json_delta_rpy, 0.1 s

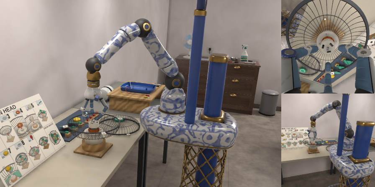R 396 310 180, 0 0 -100, 99 11 0, 61, tips 0 -37 140, 33 19 142, -34 19 142. Base. Camera -200 1497 682, 28 -92 -28, -95 -30 4

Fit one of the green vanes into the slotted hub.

{"arm": {"position": {"x": 9.0, "y": -9.6, "z": 8.6}, "rotation": {"roll": 2.7, "pitch": -2.9, "yaw": -3.4}, "grip": 0.28, "index": {"index_x": -2.9, "index_y": -1.5, "index_z": -0.7}, "middle": {"middle_x": 2.5, "middle_y": -1.7, "middle_z": -0.7}}}
